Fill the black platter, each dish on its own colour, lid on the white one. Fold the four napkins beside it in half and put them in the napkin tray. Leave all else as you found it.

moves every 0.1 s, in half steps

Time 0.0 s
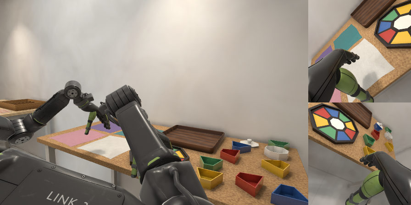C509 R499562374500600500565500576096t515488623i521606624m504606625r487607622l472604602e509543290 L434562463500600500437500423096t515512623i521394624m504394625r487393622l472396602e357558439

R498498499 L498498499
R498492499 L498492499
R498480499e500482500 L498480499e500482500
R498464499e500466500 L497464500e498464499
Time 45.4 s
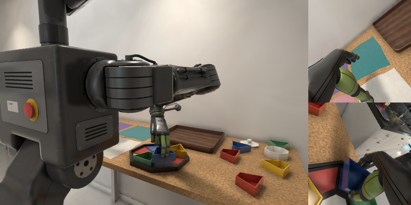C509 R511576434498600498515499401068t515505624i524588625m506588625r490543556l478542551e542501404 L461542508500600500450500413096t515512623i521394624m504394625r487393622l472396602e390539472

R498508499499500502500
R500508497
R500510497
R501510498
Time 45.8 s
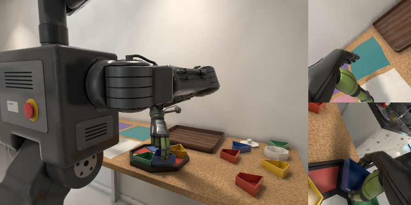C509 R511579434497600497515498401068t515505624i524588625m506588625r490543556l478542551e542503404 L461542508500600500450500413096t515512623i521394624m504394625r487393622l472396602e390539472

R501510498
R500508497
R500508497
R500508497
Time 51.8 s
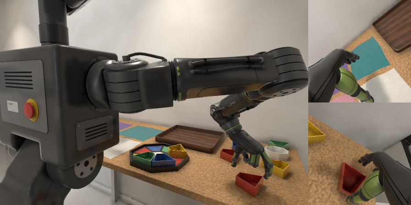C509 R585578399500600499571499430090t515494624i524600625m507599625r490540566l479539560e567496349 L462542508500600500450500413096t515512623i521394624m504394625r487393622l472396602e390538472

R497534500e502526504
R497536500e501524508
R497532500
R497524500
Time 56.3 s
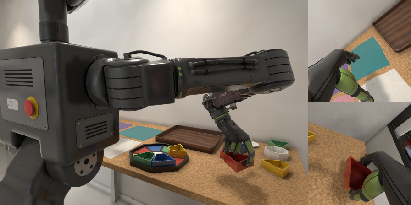C509 R575571406500600500547500412068t515506624i524589625m507589625r490543556l478541551e566496359 L462542508500600500450500413096t515512623i521394624m504394625r487393622l472396602e389538471

R460498526500536500500
R459498528500534500500
R459496528500534500500e487500547
R460496526499536502500e484490547
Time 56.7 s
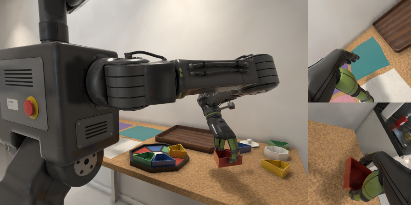C509 R567571412500600500523500403068t515506624i524589625m507589625r490543556l478541551e564497369 L462542508500600500450500413096t515512623i521394624m504394625r487393622l472396602e389538471

R460496526502536501500e485492543
R460496526502534501500e487502534
R460496526500534500500t502517499e487506531
R460496526500534500500e487508531
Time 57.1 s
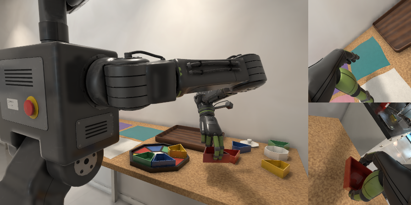C509 R559571418500600500496500400068t515506624i524589625m507589625r490543556l478541551e561496376 L462542508500600500450500413096t515512623i521394624m504394625r487393622l472396602e389538471

R460496526500534500500e488510527
R460498526500536500500e487506528
R460498526500536500500e488506524
R460496526502534501500
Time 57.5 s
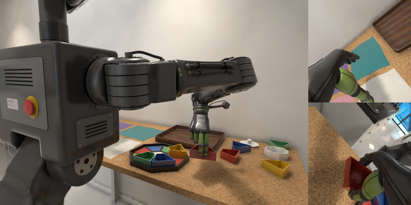C509 R550571425500600499470500405068t516506624i524589625m507589625r490543556l478541551e559498382 L462541508500600500450500413096t515512623i521394624m504394625r487393622l472396602e389538471

R461498525502534501500
R463496526501534498500
R460496526500536500500
R465496523500532500500
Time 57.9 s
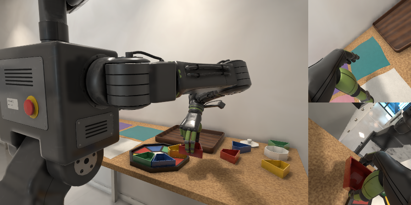C509 R543571430501600500449500414068t516506624i524589625m507589625r490543556l478541551e557499385 L462542508500600500450500413096t515512623i521394624m504394625r487393622l472396602e389538471

R480498512
R493498502502504501500
hold
hold
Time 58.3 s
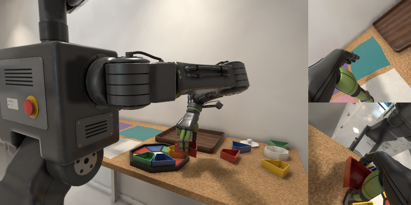C509 R540571433500600500440500420068t516506624i524589625m507589625r490543556l478541551e557500386 L462542508500600500450500413096t515512623i521394624m504394625r487393622l472396602e389538471

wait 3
R500498497
Rt500517499
hold
hold
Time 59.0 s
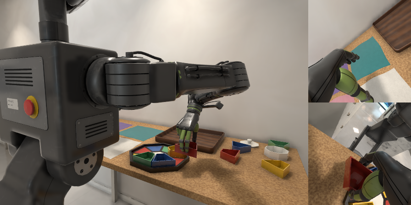C509 R540571432500600500440500420068t515506624i524589625m507589625r490543556l478541551e557500386 L462542508500600500450500413096t515512623i521394624m504394625r487393622l472396602e389538471

R484496510500514500500
R466496522500530500500
R459496528500536500500
R459498528500536500500
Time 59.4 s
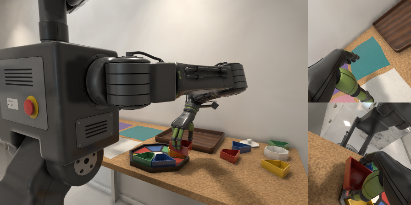C509 R533571437500600500425500434068t515506624i524589625m507589625r490543556l478541551e556501387 L462542508500600500450500413096t515512623i521394624m504394625r487393622l472396602e389538471

R460498526500536500500
R461496525500536500500
R461496525501534498500
R460496526501534498500
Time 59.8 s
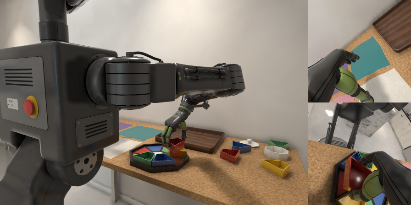C509 R525571443501600500410500456068t515506624i524589625m507589625r490543556l478541551e555501388 L462542508500600500450500413096t515512623i521394624m504394625r487393622l472396602e389538471

R460496526502536501500
R460496526502536501500
R461498525500534500500
R461496525500534500500
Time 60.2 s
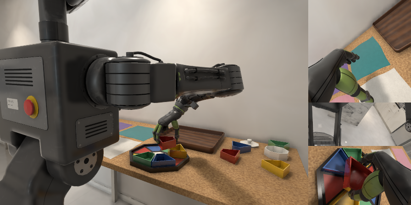C509 R517571450500600499402500481068t515506624i524589625m507589625r490543556l478541551e555502389 L462542508500600500450500413096t515512623i521394624m504394625r487393622l472396602e389538471

R461496525502534501500
R460496526502536501500e496490505 Le502500501
R461498525500536500500
R461498525501536498500
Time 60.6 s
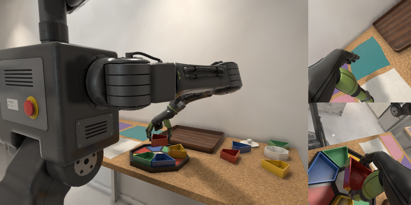C509 R508571456500600499400500508068t515506624i524589625m507589625r490543556l478541551e554500390 L462542508500600500450500413096t515512623i521394624m504394625r487393622l472396602e389538471

R460496526503536500500
R461496525502534501500
R461498525500534500500
R463498526500536500500
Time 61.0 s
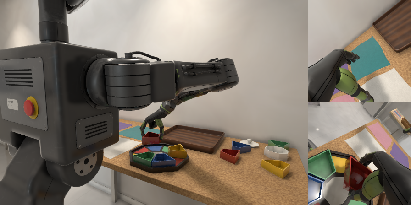C509 R500570462500600499406500533068t515506624i524589625m507589625r490543556l478541551e552497393 L462542508500600500450500413096t515512623i521394624m504394625r487393622l472396602e389538471

R461496525500536500500
R461498525500534500500
R465504523501530498500
R472512518501526498500
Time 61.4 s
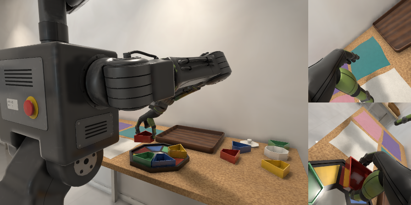C509 R493571468500600499416501555068t515506624i524589625m507589625r490543556l478541551e548492397 L461542508500600500450500413096t515512623i521394624m504394625r487393622l472396602e389538471

R485522508502516501500
R495526503
R500520497
R500504497501500498500
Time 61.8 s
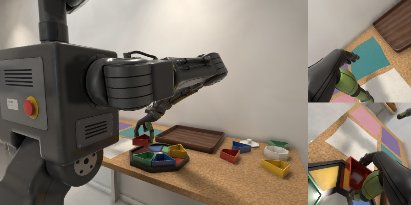C509 R491576469500600500419500559068t515506624i524589625m507589625r490543556l478541551e546493400 L462542508500600500450500413096t515512623i521394624m504394625r487393622l472396602e389538471

hold
R500496497
hold
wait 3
R501498496
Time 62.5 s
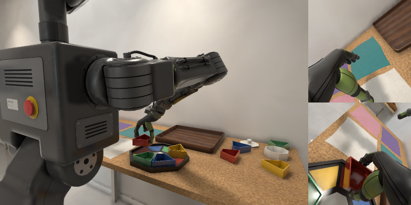C509 R491576469500600500419500559068t515506624i524589625m507589625r490543556l478541551e545492400 L461542508500600500450500413096t515512623i521394624m504394625r487393622l472396602e389538471

hold
hold
hold
R498498499
R497502500
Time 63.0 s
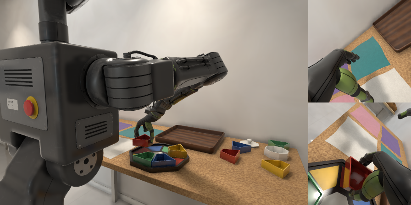C509 R491576469500600500419500559068t515506624i524589625m507589625r490543556l478541551e546492400 L461542508500600500450500413096t515512623i521394624m504394625r487393622l472396602e389538471

R496504499500502500500
R497508497
R498508499
R500510497
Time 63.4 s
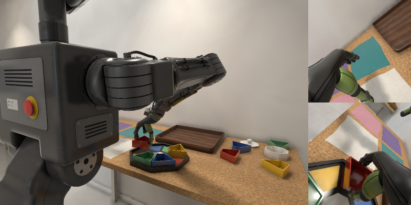C509 R491578469500600500420500560068t515506624i524589625m507589625r490543556l478541551e545493401 L461542508500600500450500413096t515512623i521394624m504394625r487393622l472396602e389538471

R500508497
R500508497
R498508499t499517499m500491500
R500510497
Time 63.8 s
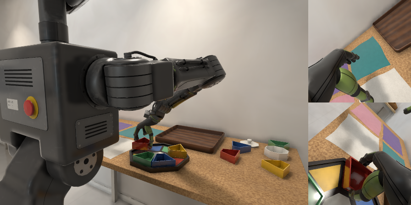C509 R491581469500600500420500560068t514506624i524589625m507589625r490543556l478541551e545495401 L461542508500600500450500413096t515512623i521394624m504394625r487393622l472396602e389538471

R500510497
R500508497
R500508497
R501508498
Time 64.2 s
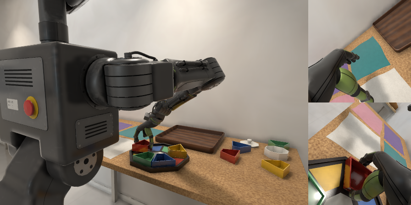C509 R491584469501600500420501560068t514506624i524589625m507590626r490543556l478541551e544496401 L461542508500600500450500413096t515512623i521394624m504394625r487393622l472396602e389538471

R500508500t502517499
R498508499
R498506496
R500504497
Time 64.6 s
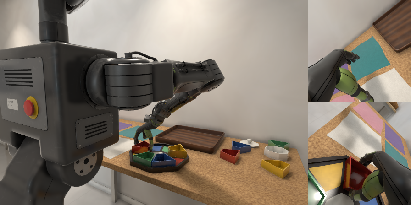C509 R491586469500600500420500560068t515506624i524589625m507589626r490543556l478541551e544498402 L461542508500600500450500413096t515512623i521394624m504394625r487393622l472396602e389538471

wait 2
Rt501516499i499492500m500492499
Rt500507500i500496500m500496500
Rt500499500i500501500m500501500
Rt500498500i500503500m500503500
Rt500496500i500505500m500505500
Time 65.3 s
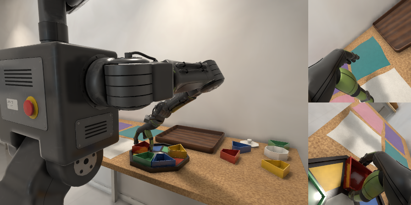C509 R491586469500600500420500560073t515504624i524591625m507591626r490543556l478541551e544498402 L461542508500600500450500413096t515512623i521394624m504394625r487393622l472396602e389538471

Rt500489500i500510500m500510500r500499502l500499502
Rt500491500i500506500m500506500r500498506l500498505
Rt500495500m499503500r500499505l500499504
Rr500499503
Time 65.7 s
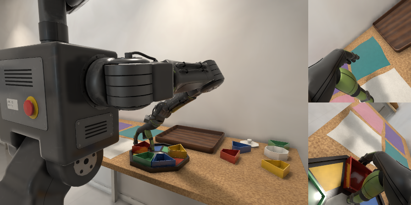C509 R491586469500600500420500560089t514494624i524598625m506599626r490541561l478540555e544498402 L461542508500600500450500413096t515512623i521394624m504394625r487393622l472396602e389538471

Rt501501500r500500502l501500502
Rr500500502
Rr500500502l500500502
Rr500500502l500500502
Rt500499500i500501500m500501499r500500502
R500484497r500500502
R500466497m500501500l500500501
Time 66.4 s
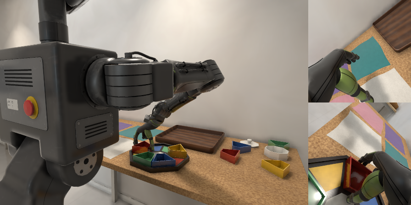C509 R491585469500600500420501560089t515495624i524599625m506599625r490541565l478540559e544498402 L461542508500600500450500413096t515512623i521394624m504394625r487393622l472396602e389538471

R504448495500496503500r500499501
R508440494500488503500
R515452492500478500500l501499501
R520476488500470500500
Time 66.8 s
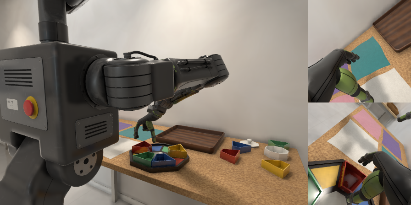C509 R492575468499600500416499555090t515494624i524599625m506600625r490540566l478540559e547494399 L461542508500600500450500413096t515512623i521394624m504394625r487393622l472396602e389538471

R524494486499466502500
R524498486500464500500
R522496487500464500500
R522496487500464500500
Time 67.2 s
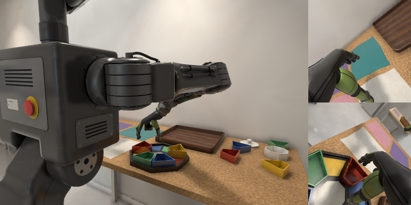C509 R497574466500600500404500529090t515494624i524599625m506600625r490540566l479539560e548500397 L462542508500600500450500413096t515512623i521394624m504394625r487393622l472396602e389538471

R523496488500464500500
R523498488500464500500
R523496488500464500500
R523496488500464500500
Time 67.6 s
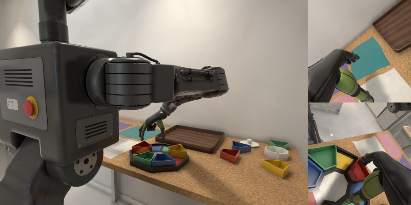C509 R502573463499600500400499502090t515494624i524599625m506600625r490540566l479539560e547503399 L461542508500600500450500413096t515512623i521394624m504394625r487393622l472396602e389538471

R523496488500464500500
R523498488500464500500
R523498488500464500500
R523496488500466500500
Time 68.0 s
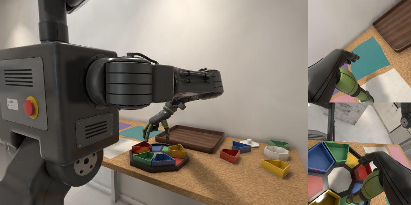C509 R507573461499600500403499475090t515494624i524599625m506600625r490540566l479539560e544505402 L461542508500600500450500413096t515512623i521394624m504394625r487393622l472396602e389538471

R523496488500466497500
R522496487500464497500
R524496486500464500500
R524498486500464500500
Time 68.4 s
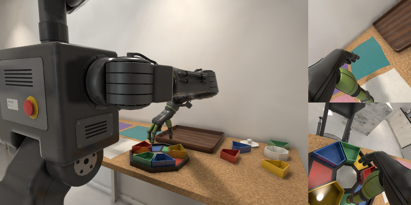C509 R512573459500600500413499451090t515494624i524599625m506600625r490540566l479539560e542505404 L461542508500600500450500413096t515512623i521394624m504394625r487393622l472396602e389538471

R524498486500464500500
R522496487500466500500
R522496487500464500500
R524498486498464499500
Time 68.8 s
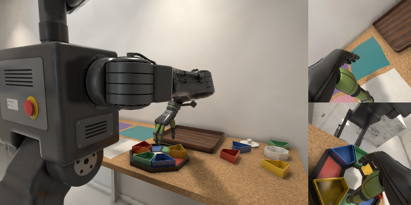C509 R518572457499600500429499429090t515494624i524599625m506600625r490540566l479539560e539505407 L461542508500600500450500413096t515512623i521394624m504394625r487393622l472396602e389538471

R516498490498476499500
R507496495501490498500
hold
hold
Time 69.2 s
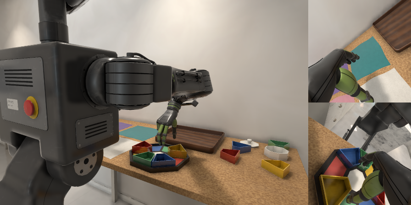C509 R520572456500600500438500422090t515494624i524599625m506600625r490540566l479539560e538505407 L461542508500600500450500413096t515512623i521394624m504394625r487393622l472396602e389538471

R509498492500486500500
R520498488500470500500
R523496488500464500500
R523496488500464500500
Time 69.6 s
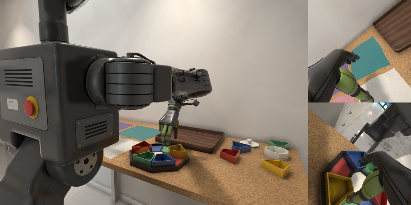C509 R523572454500600500452500412090t515494624i524599625m506600625r490540566l479539560e537504408 L461542508500600500450500413096t515512623i521394624m504394625r487393622l472396602e389538471

R523496485500464500500
R523498485500464500500
R524498486500466500500
R524496486500466500500
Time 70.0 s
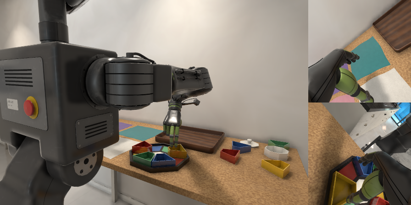C509 R528572452500600500477500403090t515494624i524599625m506600625r490540566l479539560e538503408 L461542508500600500450500413096t515512623i521394624m504394625r487393622l472396602e389538471

R524496486500464500500
R524496486500464500500
R524496486501464498500
R527498489501464498500
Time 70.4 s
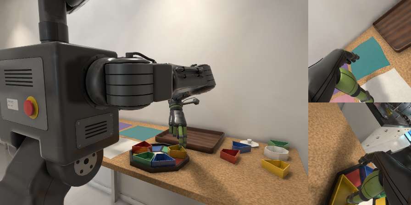C509 R533571449500600500504500400090t515494624i524599625m506600625r490540566l479539560e540501406 L461542508500600500450500413096t515512623i521394624m504394625r487393622l472396602e389538471

R542498493498464499500
R558498499498466499500
R576500503500466500500
R586500506502464501500
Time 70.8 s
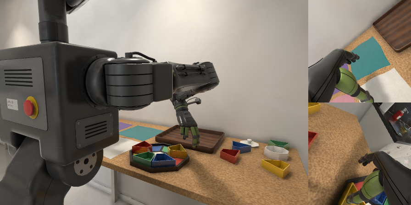C509 R545572449500600499530499405090t515494624i524599625m506600625r490540566l479539560e542499404 L461542508500600500450500413096t515512623i521394624m504394625r487393622l472396602e389538471

R590500507500464500500
R590500507501464498500
R587500508501464498500
R589500509501464498500
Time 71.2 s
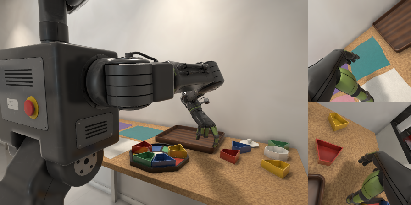C509 R563572451500600500551500414090t515494624i524599625m506600625r490540566l479539560e544499402 L462542508500600500450500413096t515512623i521394624m504394625r487393622l472396602e389538471

R590500507500464500500
R587502508500466500500
R580502507501468498500
R567504507501472498500
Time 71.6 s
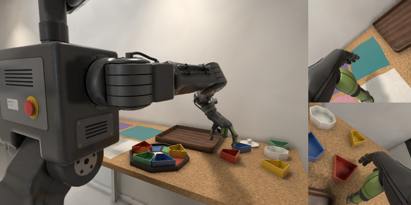C509 R584573453500600499574499432090t515494624i524599625m506600625r490540566l479539560e546500400 L462542508500600500450500413096t515512623i521394624m504394625r487393622l472396602e389538471

R544512503503482500500
R523518501501490498500
R508514499
hold
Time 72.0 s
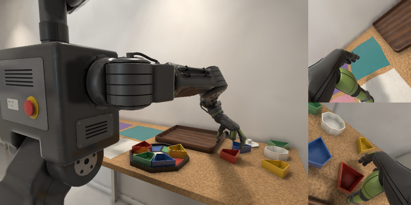C509 R591576454501600500580499440090t515494624i524599625m506600625r490540566l479539560e546503400 L462542508500600500450500413096t515512623i521394624m504394625r487393622l472396602e389538471

hold
hold
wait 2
R497498497
R496496499
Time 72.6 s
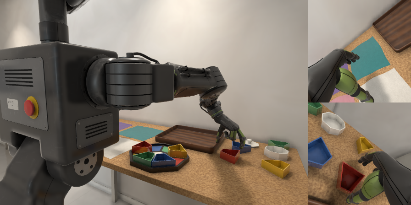C509 R591576454501600500580499440090t515494624i524599625m506600625r490540566l479539560e546503400 L462542508500600500450500413096t515512623i521394624m504394625r487393622l472396602e389538471

hold
R497496497
hold
hold
R500506497
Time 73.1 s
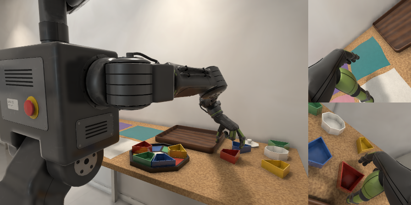C509 R590576454501600500580499440090t515494624i524599625m506600625r490540566l479539560e546503400 L462542508500600500450500413096t515512623i521394624m504394625r487393622l472396602e389538471

R500516497502500501500
R501528498
R504534498
R503536497499498502500
